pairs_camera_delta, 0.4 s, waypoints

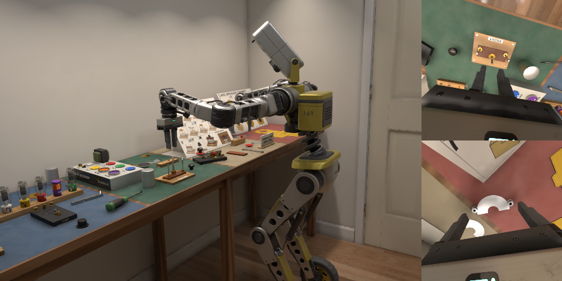R 194 -63 2404, 4 98 22, 91 -12 40, 110. L -165 20 1598, 5 98 21, -61 20 -77, 26. Base. Camera 501, -4 -98 -21

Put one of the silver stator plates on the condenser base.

R: position x=+2 y=+22 z=+7 rotation rx=+0.1 ry=+1.3 rz=+0.1
